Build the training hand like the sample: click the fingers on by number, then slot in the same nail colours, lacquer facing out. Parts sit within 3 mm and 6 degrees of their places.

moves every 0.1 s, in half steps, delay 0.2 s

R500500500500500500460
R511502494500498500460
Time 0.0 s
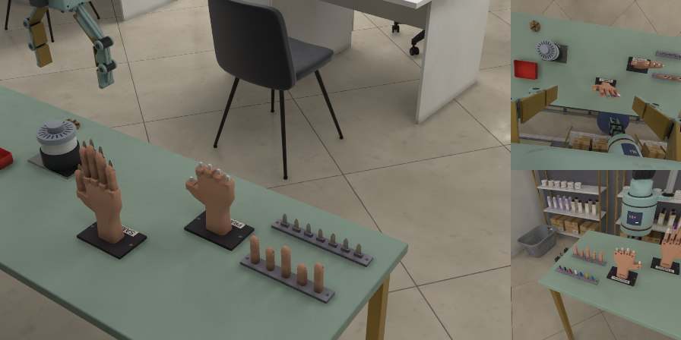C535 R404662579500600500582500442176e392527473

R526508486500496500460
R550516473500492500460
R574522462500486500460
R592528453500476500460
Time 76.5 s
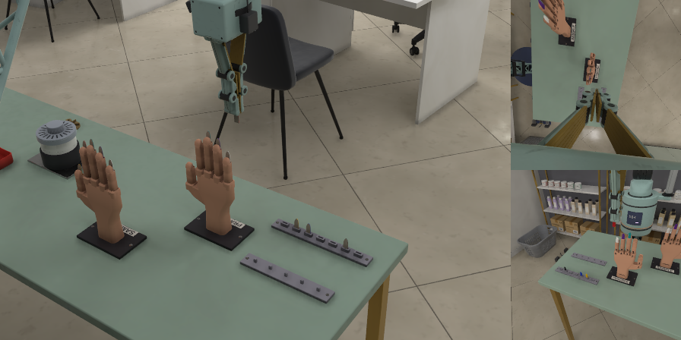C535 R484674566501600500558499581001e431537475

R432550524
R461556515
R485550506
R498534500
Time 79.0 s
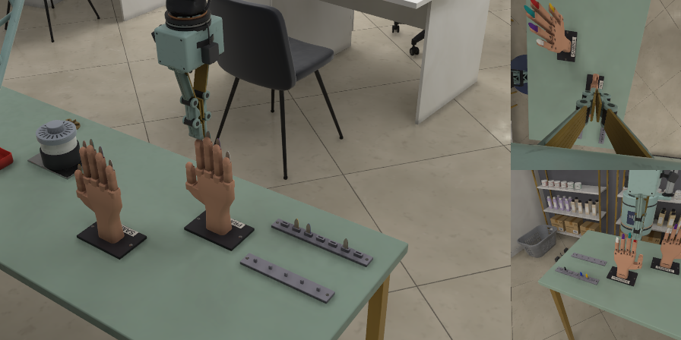C535 R466692572500600500558500582001e425541484

R500500500
hold
hold
hold
R500500500500500500510
R500500500500500500507
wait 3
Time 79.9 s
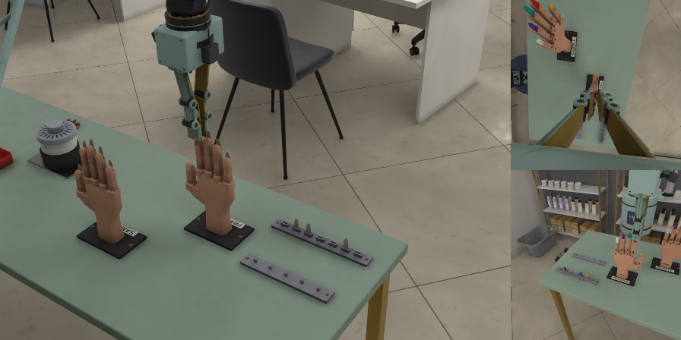C535 R466692572500600500558500582013e425541484

hold
R500484500
R502464500
R510448498
R523450493
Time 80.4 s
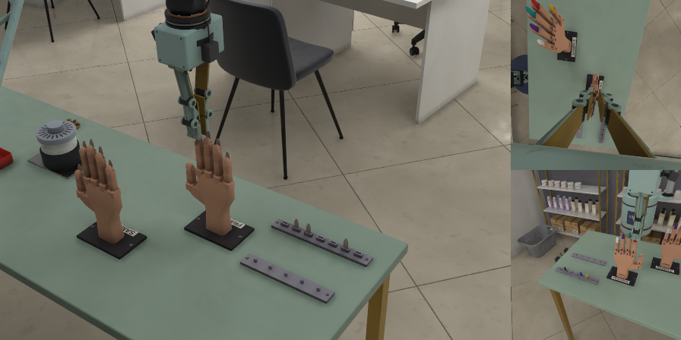C535 R466690572500600500558500582013e425541484

R550466489
R573486484
R589514483
R594534481
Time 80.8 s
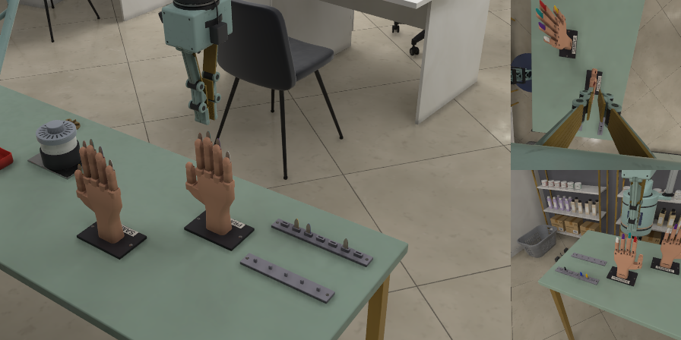C535 R473681571500600500558500582013e426538480

R592552481
R587562485
R579570485
R573576484
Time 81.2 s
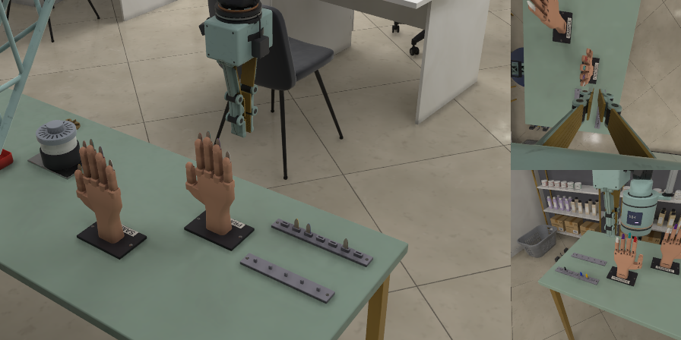C535 R493689567498600500558501581013e437543481

R565584485
R561586487
R552592489
R544596490
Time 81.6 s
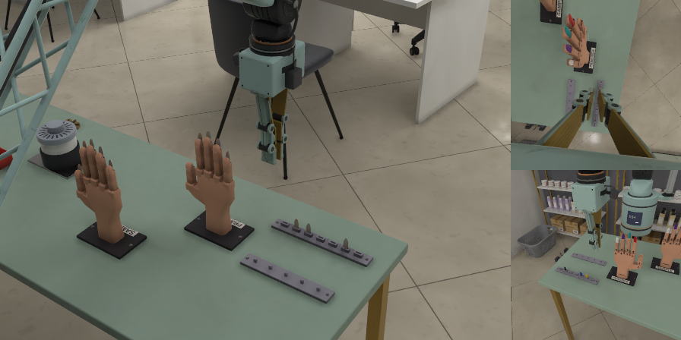C535 R508705564498600499558502581013e450553485

R535602493
R527602494
R519598497
R510586499
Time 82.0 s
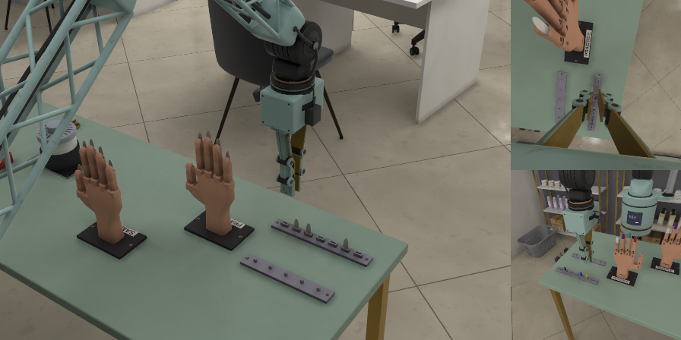C535 R517726562498600499558501581013e460564491

R504564501
R500544500
R498524500
R498512500
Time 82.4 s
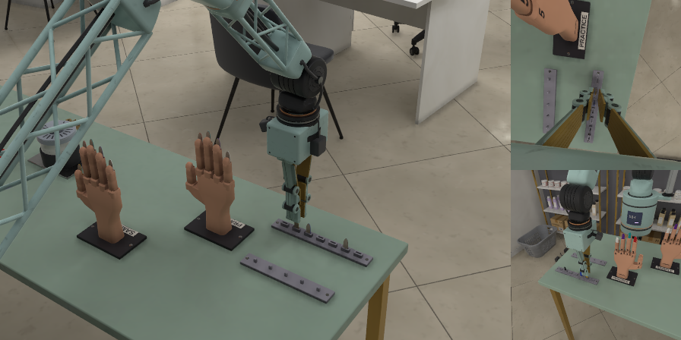C535 R519742561499600499558501581013e466574496

R498504500
hold
hold
R500500500
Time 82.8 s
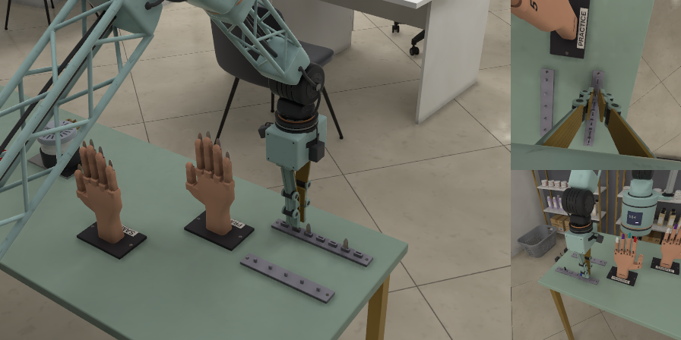C535 R519744561500600500558500582013e467576497

R500500500500500500487
hold
hold
hold
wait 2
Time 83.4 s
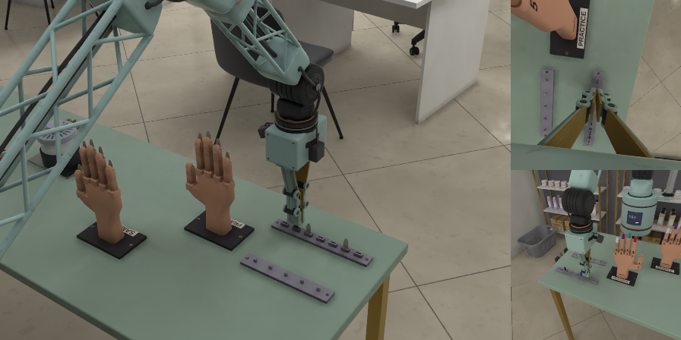C535 R519744561500600500558500582001e466576497

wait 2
R500488500
R500470500
R498440500
R496420501
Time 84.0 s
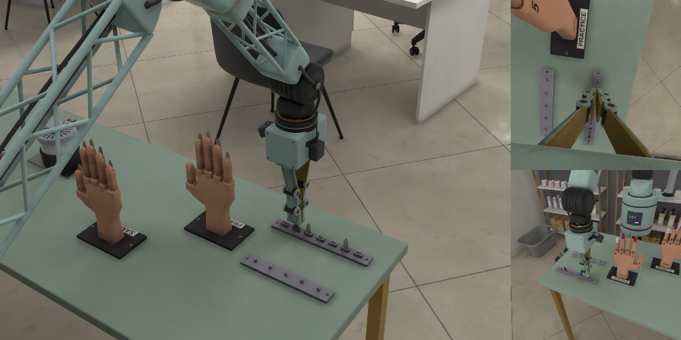C535 R519743561500600500558500582001e466575497

R487404504
R477396507
R466394509
R458398510
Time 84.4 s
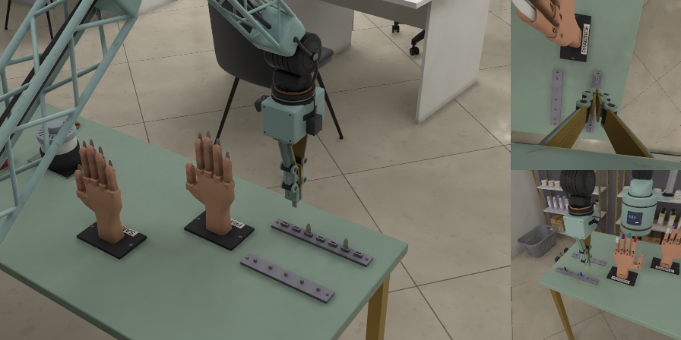C535 R517725562500600501558499581001e461566492

R450402513
R441406516
R435412519
R428418520
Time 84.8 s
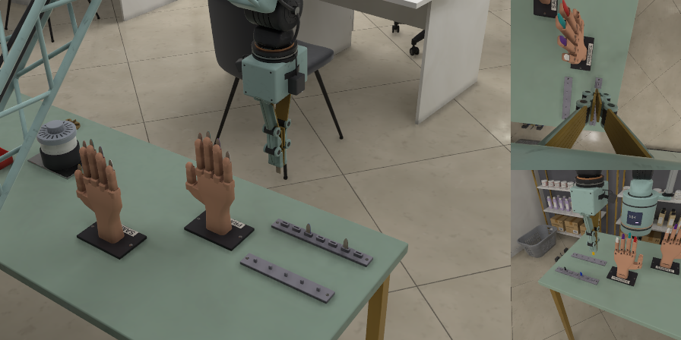C535 R507703564501600501558499582001e451554486

R420426521
R414432522
R407444525
R401456526
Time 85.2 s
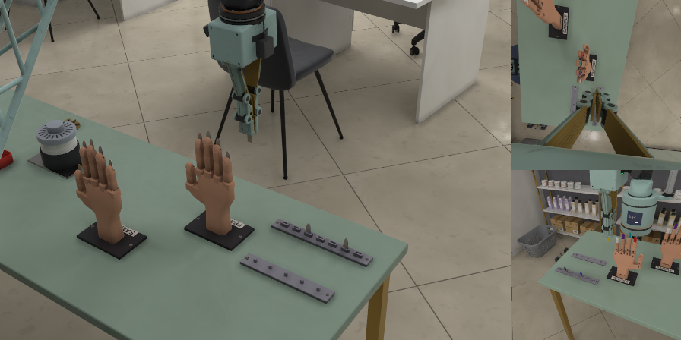C535 R492686568501600501558499581001e438544481

R401480528
R403502526
R420536523
R441566516
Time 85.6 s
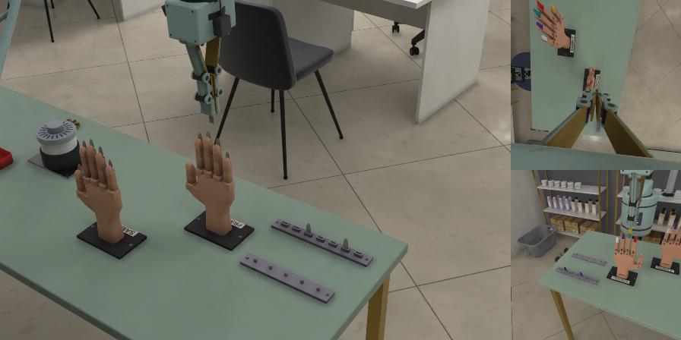C535 R471679574501600500558499581001e426538480

R468592509
R485598504
R496582499
R500556498
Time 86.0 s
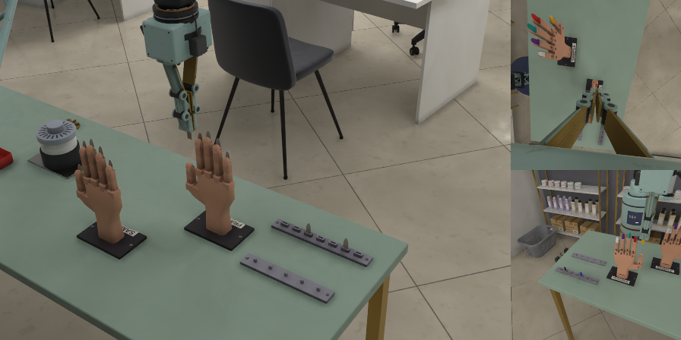C535 R460693577500600499558501581001e422541486

R500532500
R500518502
hold
hold
